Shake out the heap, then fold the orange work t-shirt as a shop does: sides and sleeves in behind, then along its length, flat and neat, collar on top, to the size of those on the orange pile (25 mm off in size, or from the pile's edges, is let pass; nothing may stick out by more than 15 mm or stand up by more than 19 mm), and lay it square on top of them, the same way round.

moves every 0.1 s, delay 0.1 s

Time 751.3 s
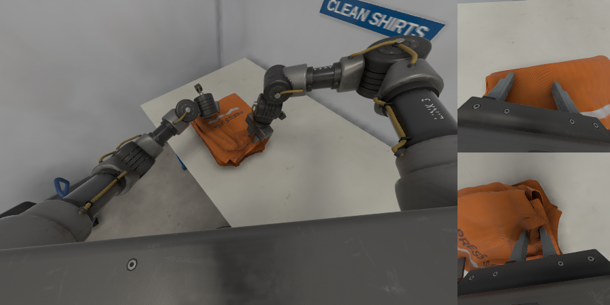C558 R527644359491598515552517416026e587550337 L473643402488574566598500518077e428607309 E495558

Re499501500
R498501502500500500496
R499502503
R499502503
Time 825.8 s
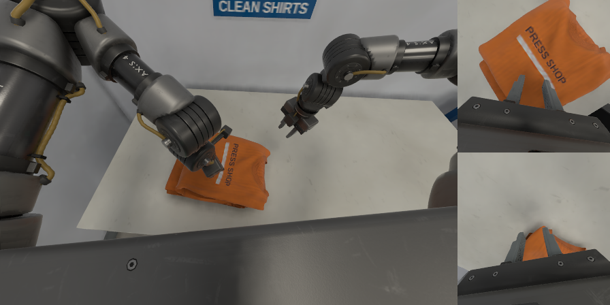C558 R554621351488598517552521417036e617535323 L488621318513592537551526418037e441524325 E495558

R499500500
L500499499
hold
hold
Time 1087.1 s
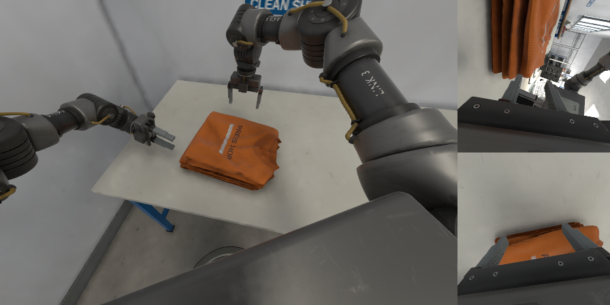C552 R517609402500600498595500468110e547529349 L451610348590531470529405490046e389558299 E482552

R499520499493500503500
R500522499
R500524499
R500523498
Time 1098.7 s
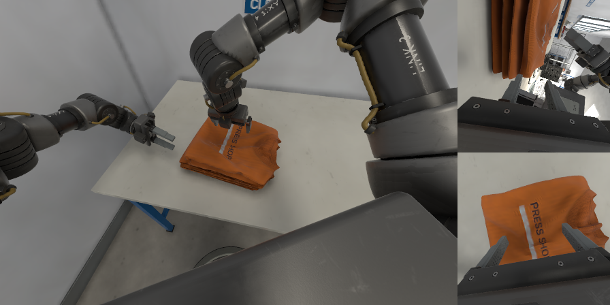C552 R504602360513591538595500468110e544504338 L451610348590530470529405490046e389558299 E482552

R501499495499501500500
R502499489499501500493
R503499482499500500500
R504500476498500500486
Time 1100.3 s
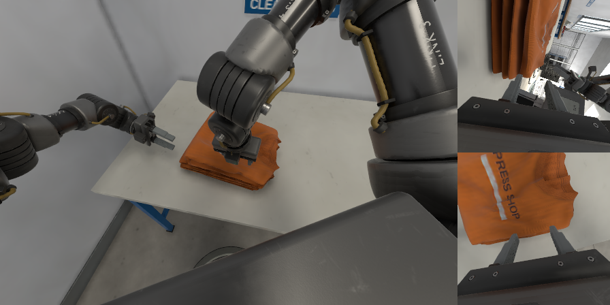C552 R508602322509596526595500468064e539497333 L451610348590530469529405490046e389558299 E482552

R500511476495500501500e488504499
R499518476495500501496e482504497
R499525478494500501500e475495487
R499527483495500502500e471490480
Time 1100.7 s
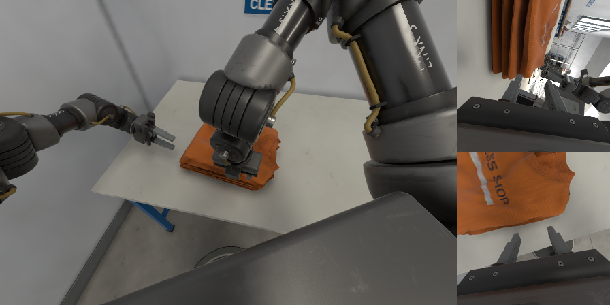C552 R508609312508598520595499468056e531497330 L451610348590530469529405490046e389558299 E482552

R500527490e474500489
R500526496498500501500e483517504
R501525501e489524512
R501523503e492523512
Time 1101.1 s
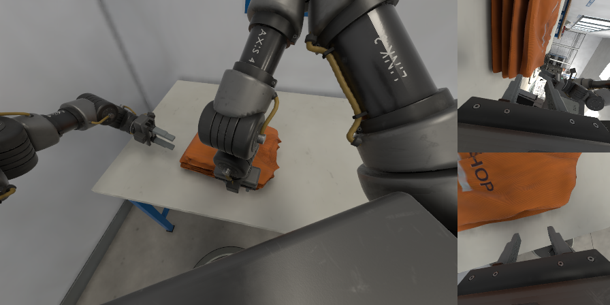C552 R508620310506598517595499468056e523502329 L451610348590530470529405490046e389558299 E482552

R501517502e493518508
R501512501e496513506
R500506501e498506503
hold
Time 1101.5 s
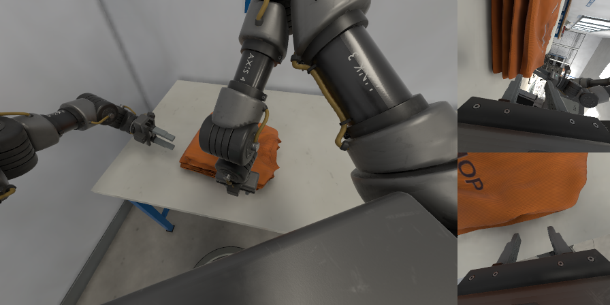C552 R508625310506598516595500468056e521508332 L451610348590530470529405490046e389558299 E482552

hold
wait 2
R501500500
R501500502
R502500504
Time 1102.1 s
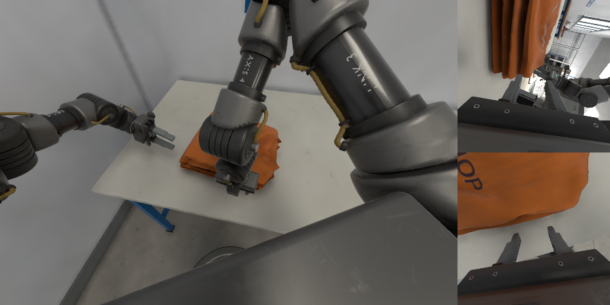C552 R508625310506598517595500468056e521508332 L451610348590530470529405490046e389558299 E482552

R502500505
R502500506
R502499506
R502499505
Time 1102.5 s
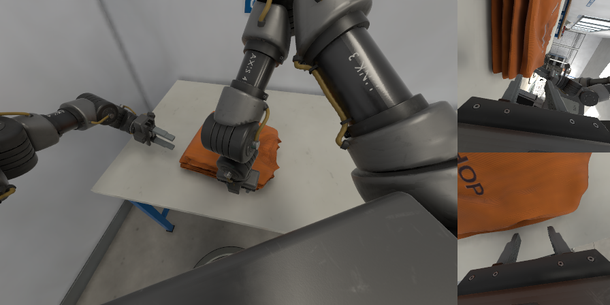C552 R509625313506598516595500468056e524508333 L451610348590530470529405490046e389558299 E482552

R502500505
R502500505500500501500
R502500504
R501499503
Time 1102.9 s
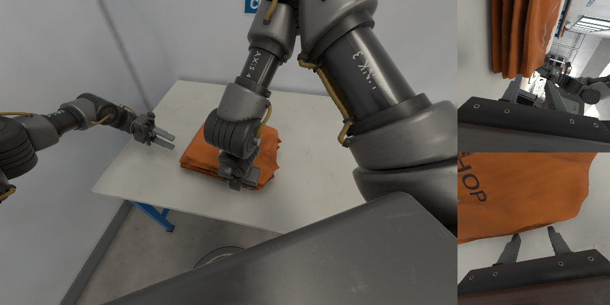C552 R510625315505599516595500468056e527508335 L451610348590530470529405490046e389558299 E482552

R501497502
R500496502500500500497
R501496501
R501497502
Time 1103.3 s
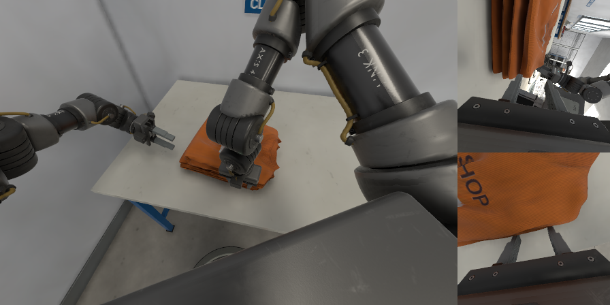C552 R510624316505599516595500468056e528507335 L451610348590530470529405490046e389558299 E482552

R501498503
R501499504
R502500504
R502500505
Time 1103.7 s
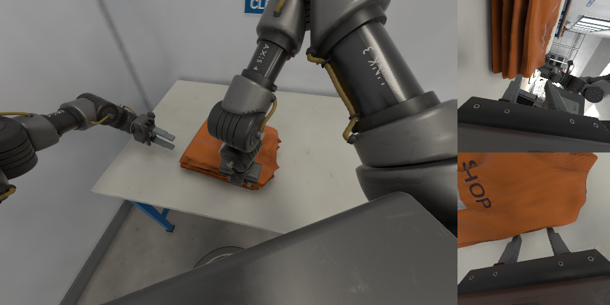C552 R510624317505599516595500468053e530506335 L451610348590530470529405490046e389558299 E482552

R502500505500500500503
R502500505
R502500505
R501500504500500500497
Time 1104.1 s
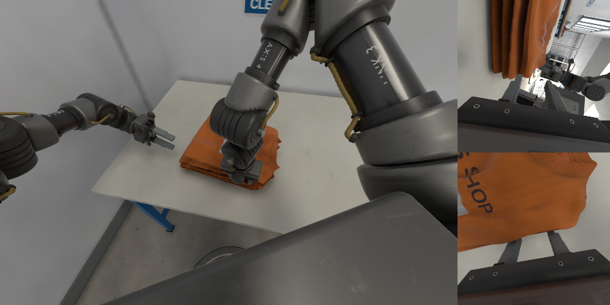C552 R511624319505599516595500468056e533507336 L451610348590530470529405490046e389558299 E482552

R501500503
R501500502
hold
hold
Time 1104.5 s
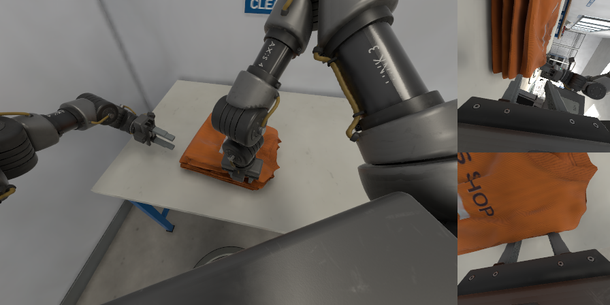C552 R511624320505599516595500468053e534507337 L451610348590530470529405490046e389558299 E482552

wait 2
R499500497500500500503
R498500493
R496500488
R495499485
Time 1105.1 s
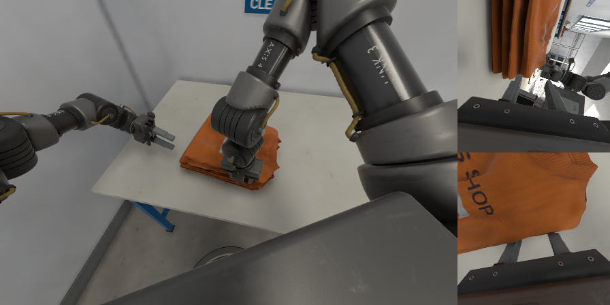C552 R511624318505599516595500468056e531507336 L451610348590530470529405490046e389558299 E482552

R495499484500500499497
R495499485
R496498490
R497496495500500500507
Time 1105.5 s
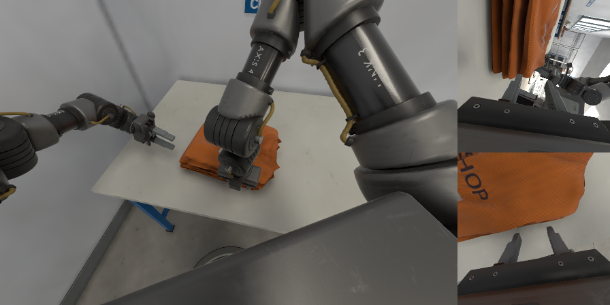C552 R509623312506598516595499468053e524506333 L451610348590530470529405490046e389558299 E482552

R497492498
R497486499500500500510e503484491
R497481499e507479490
R497479499500500500504e510479490
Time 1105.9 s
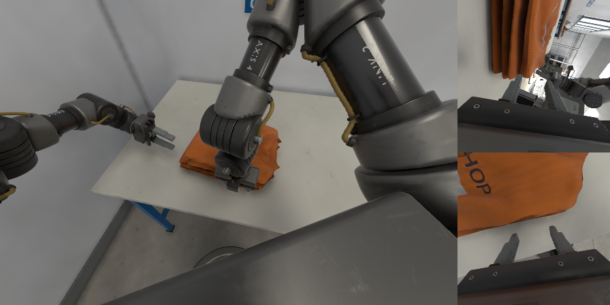C552 R508619311506598516595499468063e525500329 L451610348590530469529405490046e389558299 E482552

R497481500e510481491
R497483501501500500507e508484491
R496485502502500499500e501486489
R495487503504500499507
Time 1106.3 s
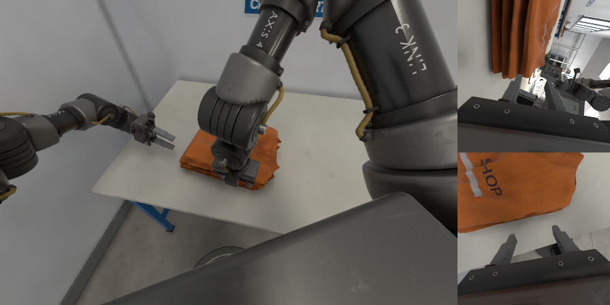C552 R506611312506598517595500468074e528493325 L451610348590530469529405490046e389558299 E482552

R493488504505500498500
R491488505506500498507
R490488507505500498500
R489489508505500498507
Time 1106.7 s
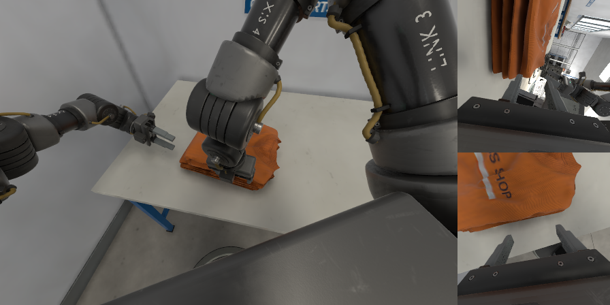C552 R503607313509597524595500468088e525489319 L451610348590530470529405490046e389558299 E482552

R488490509505500498500
R487491509505500499507
R486491510505500499500
R485492511506499498506
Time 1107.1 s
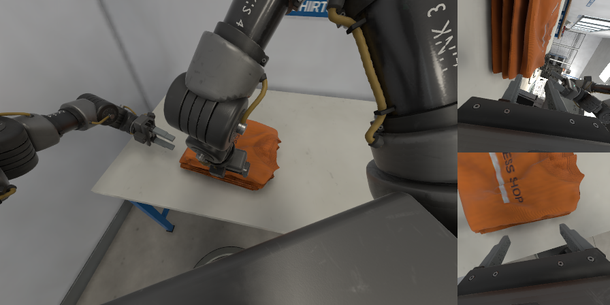C552 R498603317511595531595500468102e521487315 L451610348590530469529405490046e389558299 E482552

R485493511505500498500
R487495509504500499500
R490496508503500499500
R493498505503500499500
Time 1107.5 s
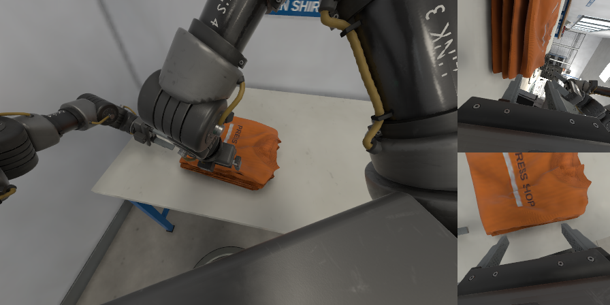C552 R493600321513592537595500468108e517487312 L451610348590530470529405490046e390558299 E482552

R496499503
hold
hold
R501500500
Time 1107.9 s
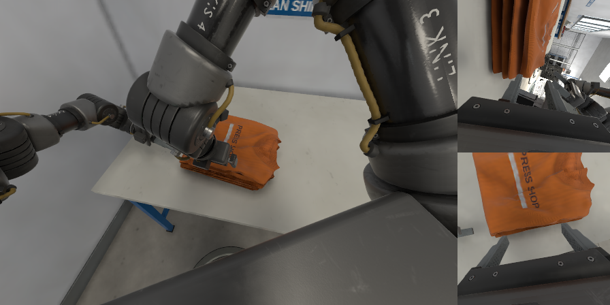C552 R491600323514591539595499468108e516487311 L451610348590530470529405490046e389558299 E482552

hold
hold
R501500502
R502500506
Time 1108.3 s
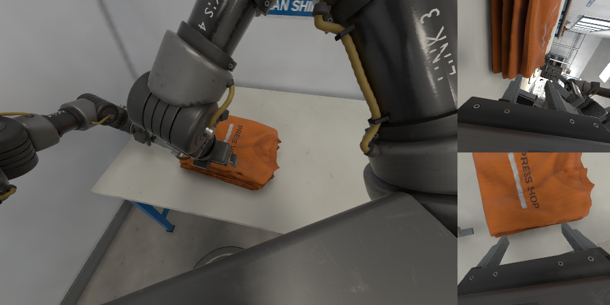C552 R491600323514591539595500468108e516487311 L451610348590530470529405490046e389558299 E482552

R504500510
R505500513e509499505
R506500516e510499507
R506500518500499501500e512500509
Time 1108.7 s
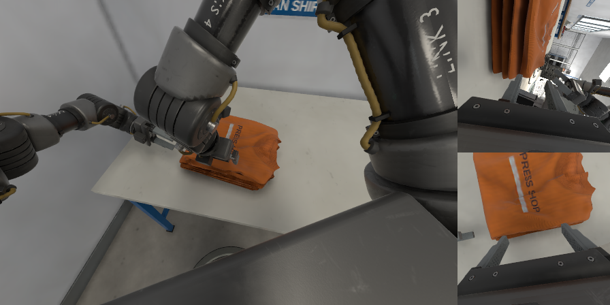C552 R493599327514591539595500468108e519487313 L451610348590530470529405490046e389558299 E482552

R506500519
R507500519
R506499517
R505499514
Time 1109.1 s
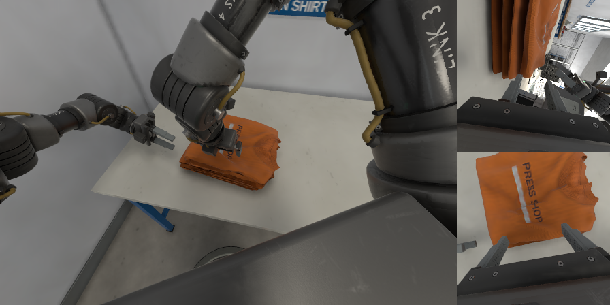C552 R495600335513591538595500469108e524488318 L451610348590530470529405490046e389558299 E482552

R504500511
R503500508
hold
hold
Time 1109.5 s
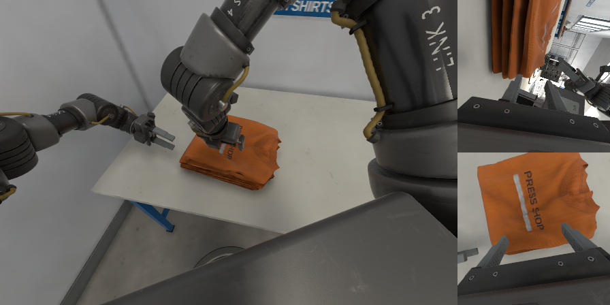C552 R497599339513591539595500469108e526488319 L451610348590530470529405490046e389558299 E482552

hold
R500502498498500501497
R501504497496500501486
R502507495493500502500
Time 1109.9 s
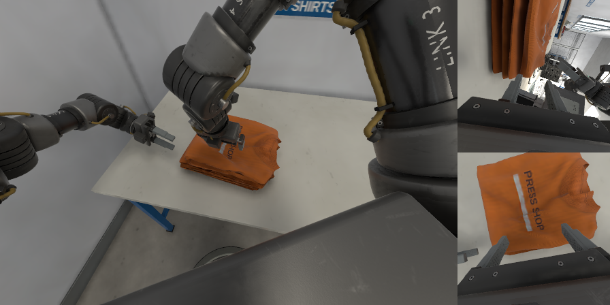C552 R497600338512593536595500468097e528489321 L451610348590530470529405490046e389558299 E482552

R502509493491500503483
R502511490489500504500
R502512489487500504485
R502512489487500504500
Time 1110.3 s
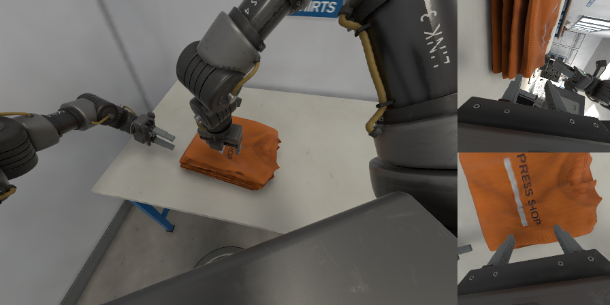C552 R497605335507597522595500468066e535492327 L451610348590530470529405490046e389558299 E482552

R502512489487501504489
R502511489488501504500
R502510491489500504495
R501507493492500503500
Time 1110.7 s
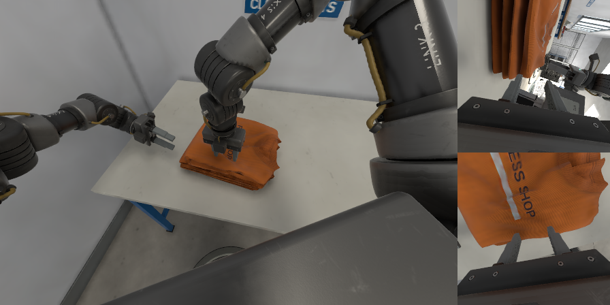C552 R498609331502600505595500468049e543498334 L451610348590530470529405490046e389558299 E482552

R501505496495500502500
R500502497497500501500
hold
hold
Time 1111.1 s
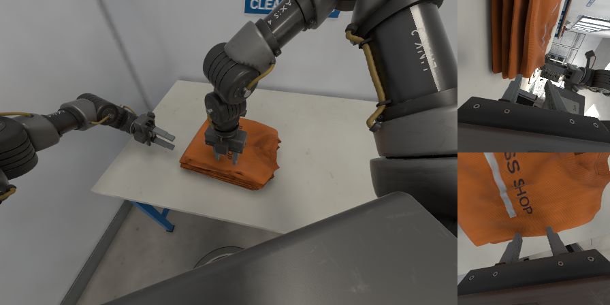C552 R498610329500600500595500468049e546500336 L451610348590530470529405490046e389558299 E482552

hold
R500501500
R500502500
R500503500
R500504500
R500506500
